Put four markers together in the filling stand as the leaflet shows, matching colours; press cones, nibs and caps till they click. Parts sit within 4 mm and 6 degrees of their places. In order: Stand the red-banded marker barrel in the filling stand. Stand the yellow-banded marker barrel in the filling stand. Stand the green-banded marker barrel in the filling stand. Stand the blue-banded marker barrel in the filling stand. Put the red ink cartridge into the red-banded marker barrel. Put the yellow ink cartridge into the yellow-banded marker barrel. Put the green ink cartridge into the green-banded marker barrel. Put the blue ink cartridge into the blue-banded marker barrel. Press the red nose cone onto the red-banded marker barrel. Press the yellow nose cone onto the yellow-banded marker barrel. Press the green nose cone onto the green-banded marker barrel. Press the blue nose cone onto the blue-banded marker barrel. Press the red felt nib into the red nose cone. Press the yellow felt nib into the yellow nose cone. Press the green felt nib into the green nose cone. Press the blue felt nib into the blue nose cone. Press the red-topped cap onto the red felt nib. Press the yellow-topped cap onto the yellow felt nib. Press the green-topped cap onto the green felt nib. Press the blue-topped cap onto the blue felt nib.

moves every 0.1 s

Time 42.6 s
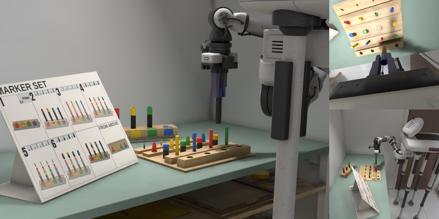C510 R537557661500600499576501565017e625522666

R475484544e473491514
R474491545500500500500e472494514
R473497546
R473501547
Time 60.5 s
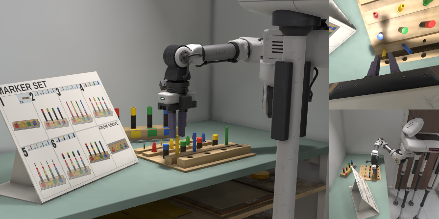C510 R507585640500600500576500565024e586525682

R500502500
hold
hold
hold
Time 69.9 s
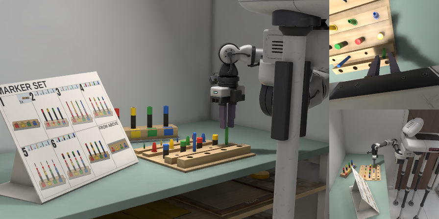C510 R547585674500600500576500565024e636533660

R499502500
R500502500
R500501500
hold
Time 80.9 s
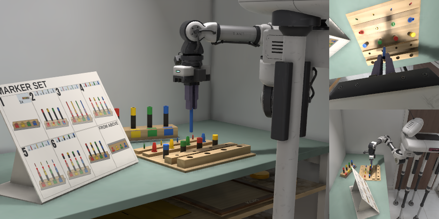C510 R517567661500600499576500565009e607518675

R488480542
R487480547
R487482548
R487483549e482495504
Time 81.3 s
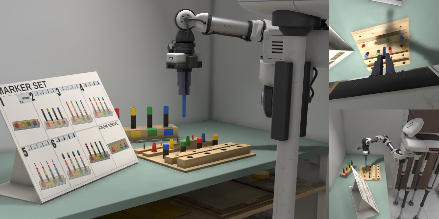C510 R513559678500600499576500565009e601517677

R487485549500500500500
R486487550
R486488550
R486490550
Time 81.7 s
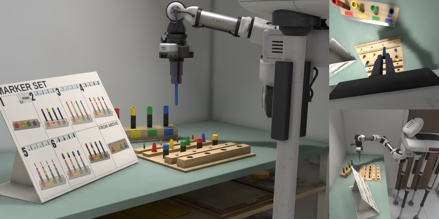C510 R506552702500600499576501565009e591516679

R486492551
R486495550
R486500547
R490507535
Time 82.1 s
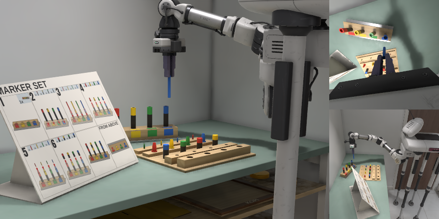C510 R501549722500600499576501565009e576517681

R494513521
R497515510
R498513504
R499509500
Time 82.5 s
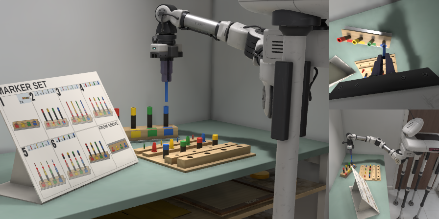C510 R499555728500600500576500565009e573520682

R500506499
hold
hold
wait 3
R500501500
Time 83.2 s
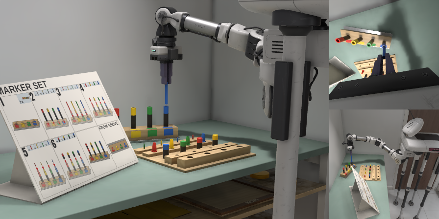C510 R499556728500600500576500565009e573521682

R499503500
R499505500
R499505500
R500505500
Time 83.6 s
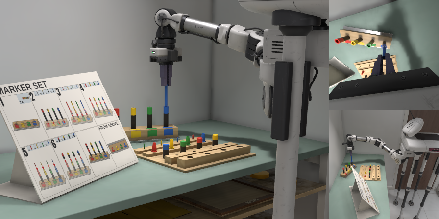C510 R499558728500600500576500565009e574522683

R500505500
hold
hold
hold
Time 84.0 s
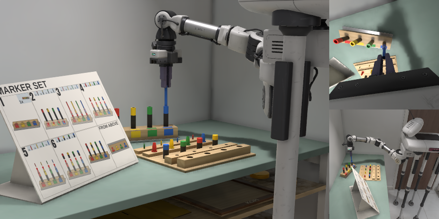C510 R499559728500600500576500565009e574522683

R500509499
R500519499
R500526500
R500527500
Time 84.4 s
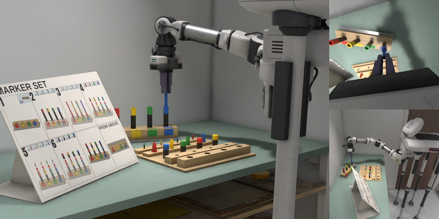C510 R499566728500600500576500565009e575526684

R500524500
R500521500
R500514500
R500508500500500500515
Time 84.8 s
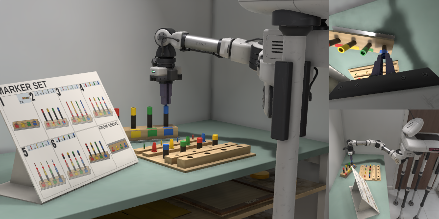C510 R499574728500600500576500565009e577530685

hold
hold
R500499500
hold
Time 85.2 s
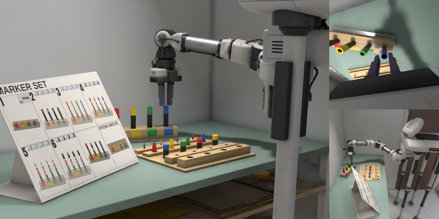C510 R499575728500600500576500565024e577530685

hold
hold
hold
hold
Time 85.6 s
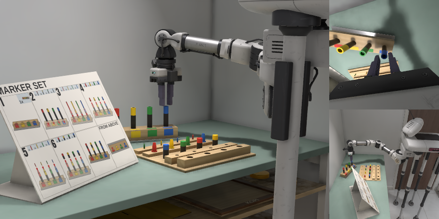C510 R499575728500600500576500565024e577530685

hold
R500492500
R500484497
R498483484
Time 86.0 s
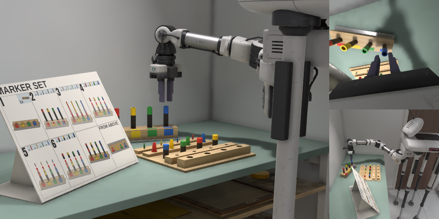C510 R498571727500600500576500565024e577529684

R496488469500500500503
R494494457
R493500450
R494505447e510495498
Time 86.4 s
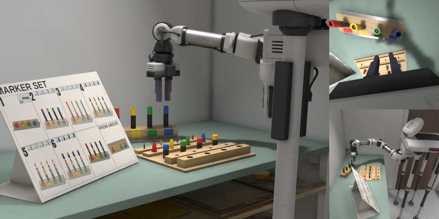C510 R496570708500600500576500565027e581526683

R493507446e507495498
R493509447
R493511447
R493513448
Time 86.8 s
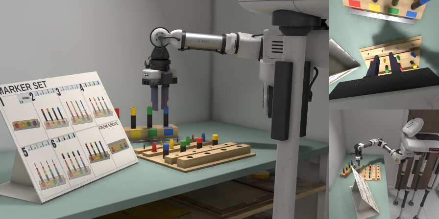C510 R493574685500600500576500565027e584524683

R493514449
R493517450
R493520452
R495522462500500500500
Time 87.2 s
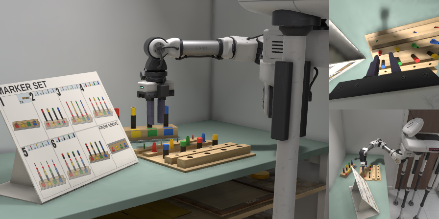C510 R490582665500600500576500565027e580525683

R496523473
R498520486
R499516495
R500510500
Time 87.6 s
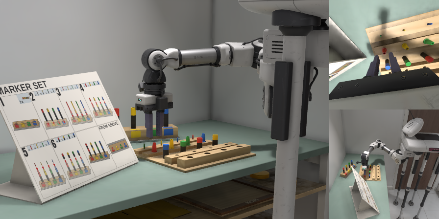C510 R490590659500600500576500565027e577528684

R500505501
hold
R500501500
hold
R500500500
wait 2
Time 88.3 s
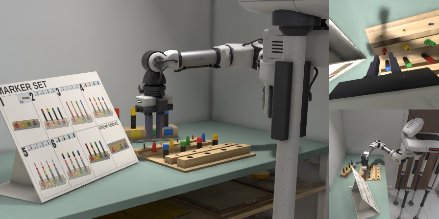C510 R490590660500600500576500565027e577529684

R500509500
R500518501
R500520500
R500515500
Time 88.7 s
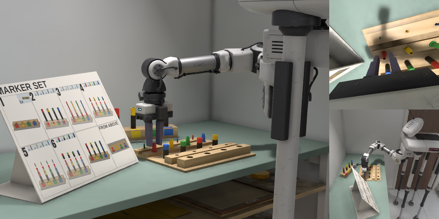C510 R490597660500600500576500565027e577532685

R500509500
R500505500500500500473
R500503500
R500502500
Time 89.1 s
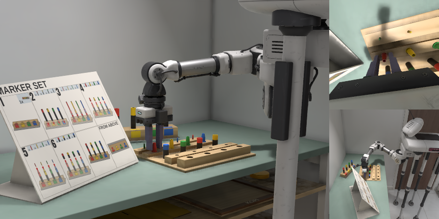C510 R490599660500600500576500565027e576533685

hold
hold
hold
hold
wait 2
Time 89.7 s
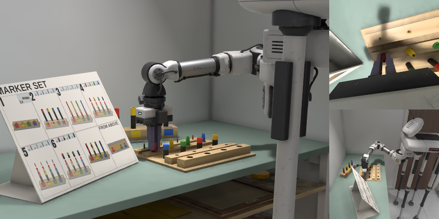C510 R490599660500600500576500565012e576533685

R500490500
R499480501
R495472509
R489469519
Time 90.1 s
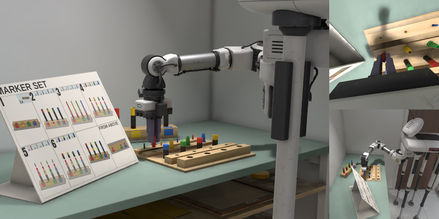C510 R489592661500600500576500565012e576530685

R482469530
R477470536
R475472540
R474474542500500500500
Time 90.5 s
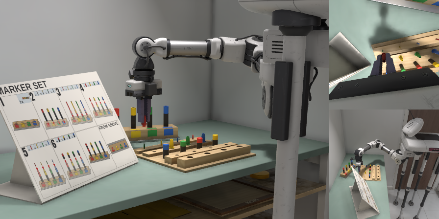C510 R480579676500600499576501565012e570526684

R474476543
R473478543
R473480544
R472482544
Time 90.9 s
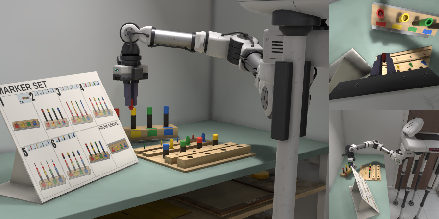C510 R468569694500600499576501565012e557524681

R472485545
R473490543
R479500534
R486509522501500500500
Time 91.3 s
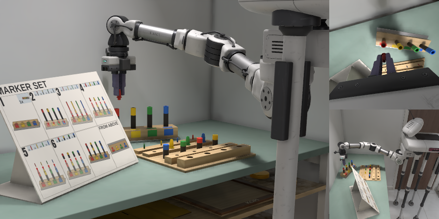C510 R458564711500600499576501565012e539525676

R493514512
R497515504
R499511500
R500507500
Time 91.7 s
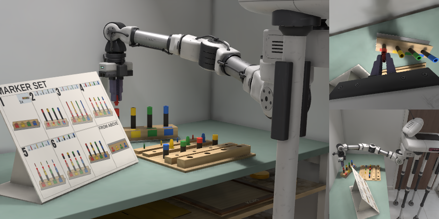C510 R456569714500600500576500565012e536528675

hold
hold
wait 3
R500501499
R500502498
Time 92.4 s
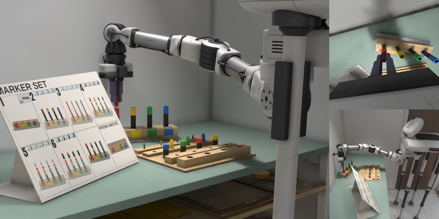C510 R456570714500600500576500565012e536528676

R501504499
R501505500
R500506500
R500506499
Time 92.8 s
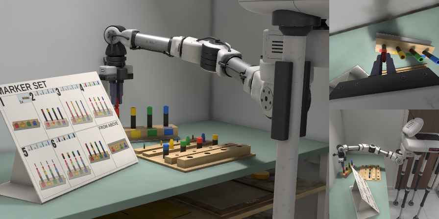C510 R456572714500600500576500565012e537529676

R500506499
R500506500
R500506500
R500508500
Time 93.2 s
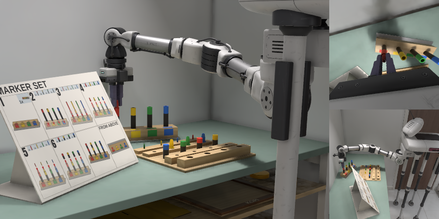C510 R456574713499600500576500565012e538530677

R500511500
R499513501
R499515501
R499518501
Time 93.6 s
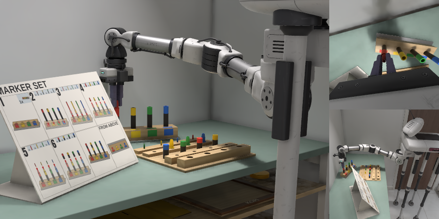C510 R456574713499600500576501565012e538530677

R499502501500500500500
R499501501499500499500
hold
R501502499500500500500
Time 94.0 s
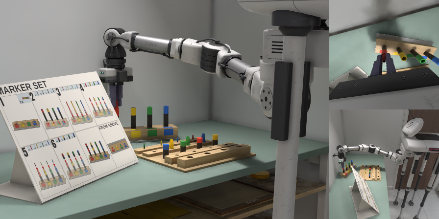C510 R456574714500600500576501565012e537530676

hold
R500502500
R500502500499500499515
R500501500
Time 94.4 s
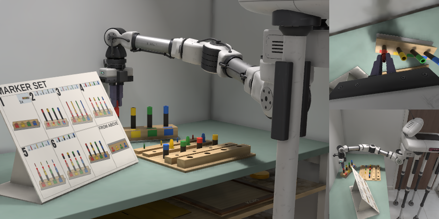C510 R456574714499600500576501565012e538530677

hold
hold
hold
hold
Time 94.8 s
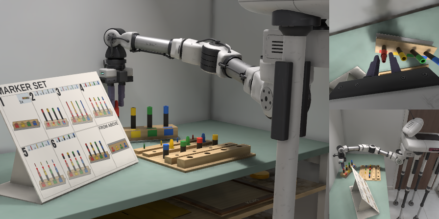C510 R456574714500600499576500565027e537530677

R500499500
hold
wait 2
R500489500
R501479499
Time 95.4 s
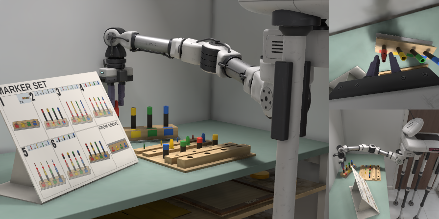C510 R456574714500600499576500565027e537529676

R504476496
R510480492
R521489482
R532497472
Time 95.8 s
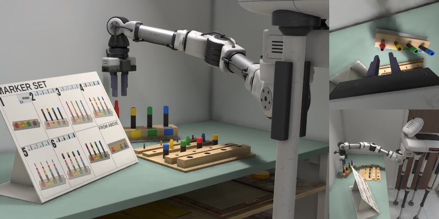C510 R459565711500600500576500565027e543524678

R539505466500500500500
R540510464
R539513464
R539516464
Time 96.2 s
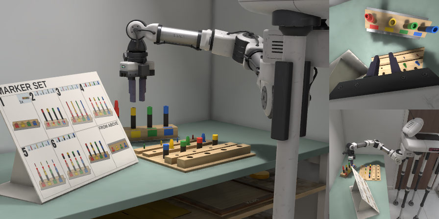C510 R477568695500600500576500565027e566524683

R539518464
R539520465
R538522466500500500500
R536525467
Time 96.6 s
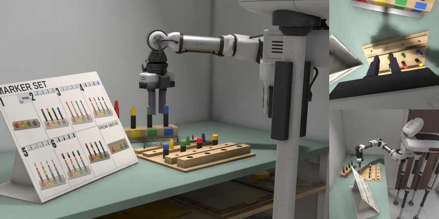C510 R493577680500600500576500565027e584526683

R529527473
R521528480
R511524489
R504518496
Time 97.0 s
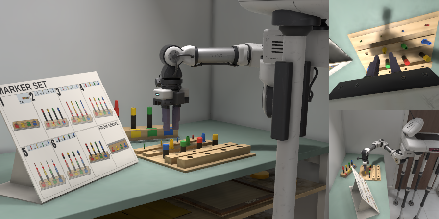C510 R503587671500600500576500565027e593530683

R501511500
R500506500
hold
hold
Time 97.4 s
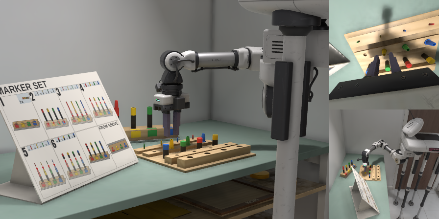C510 R503591671500600500576500565027e593532683

hold
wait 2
R500509500
R500518500
R500519500
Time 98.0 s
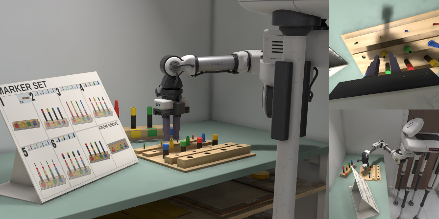C510 R503596671500600500576500565027e593534683

R500514500
R500509500
R500505500500500500473
R500503500
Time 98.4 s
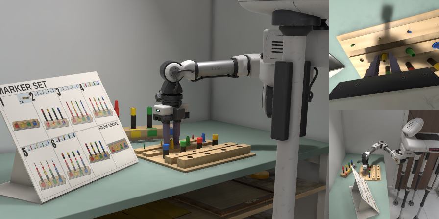C510 R503599671500600500576500565025e593536684

hold
hold
hold
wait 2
R500491500
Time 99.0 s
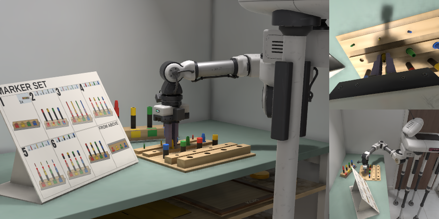C510 R503599671500600500576500565012e592536684

R499481501
R495473508
R489470516
R483469525
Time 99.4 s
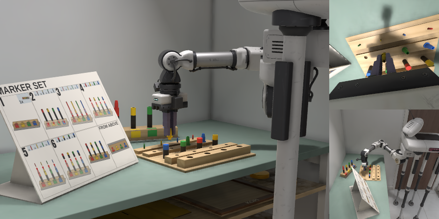C510 R501589675500600500576500565012e591531683

R478469532
R475471536
R474474537500500500500
R474476538
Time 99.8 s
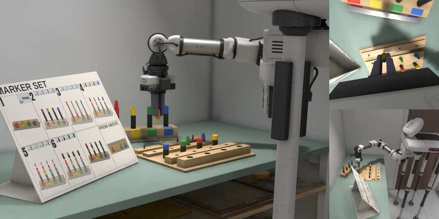C510 R491576689500600499576500565012e580527684

R473477539
R472479540
R472482541
R473486540
